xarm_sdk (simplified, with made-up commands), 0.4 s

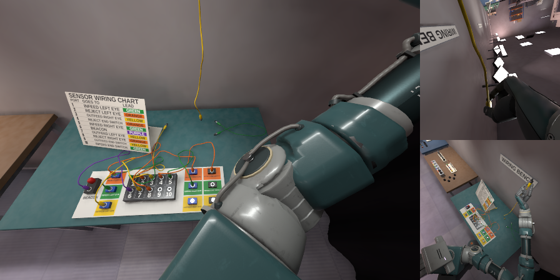R 456 -484 811, 64 -41 65, 56 83 -3, 2, tips 13 35 124, 16 59 125, 7 45 63, -10 43 56, -22 42 50. Base. Head -53 55. Camera 95 -64 706, 35 -45 -82, -80 -61 0
arm.set_servo_cartesian([456.2, -484.1, 811.1, -2.3, 49.3, -35.6])
arm.set_gripper_position(17)
arm.move_thumb(13.3, 35.3, 124.4)
arm.move_index(16.4, 59.4, 125.0)
arm.move_middle(6.8, 45.2, 62.8)
arm.move_ring(-10.2, 43.4, 55.9)
arm.move_little(-22.1, 42.3, 50.5)
base.move(0.0, 0.0, 0.0)
head.move(-52.7, 54.8)

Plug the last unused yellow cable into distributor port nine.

arm.set_servo_cartesian([456.1, -484.3, 811.2, -2.3, 49.3, -35.6])
arm.set_gripper_position(0)
arm.move_thumb(14.9, 46.5, 121.2)
arm.move_index(17.7, 48.3, 121.1)
arm.move_middle(6.7, 45.2, 62.9)
arm.move_ring(-10.4, 42.8, 55.7)
arm.move_little(-21.5, 41.8, 50.9)
base.move(0.0, 0.1, 0.0)
head.move(-52.7, 54.7)
